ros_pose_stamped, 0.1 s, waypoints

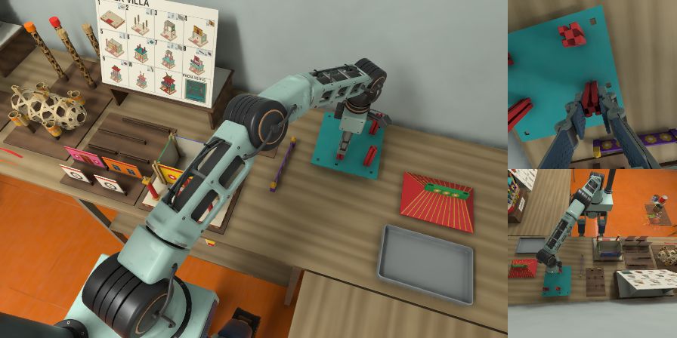R 647 -295 889, 1 0 -100, -100 -1 -1, 19. Base. Camera -15 -245 1745, 50 19 -85, 31 -95 -3
pose: {position: {x: 0.6472, y: -0.2952, z: 0.8894}, orientation: {x: -0.709, y: 0.705, z: -0.002, w: 0.003}}
gripper: {position: 0.0192}
base: {forward: 0.0000, left: 0.0000, turn_left: 0.000}

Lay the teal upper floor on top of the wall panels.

pose: {position: {x: 0.6389, y: -0.2825, z: 0.9199}, orientation: {x: -0.706, y: 0.708, z: -0.001, w: -0.004}}
gripper: {position: 0.0005}
base: {forward: -0.0004, left: 0.0001, turn_left: 0.000}
